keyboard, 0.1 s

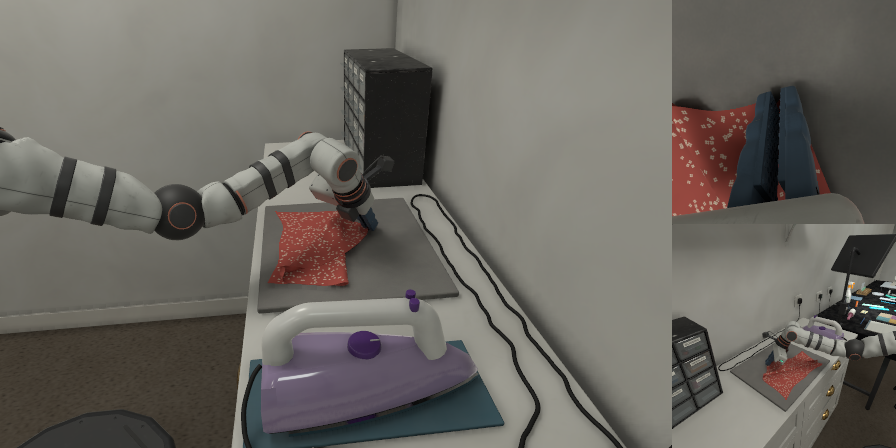R 67 430 782, 34 82 45, 79 1 -62, 6. Camera 459, -1 48 88, 100 1 0

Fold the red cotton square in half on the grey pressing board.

> z2
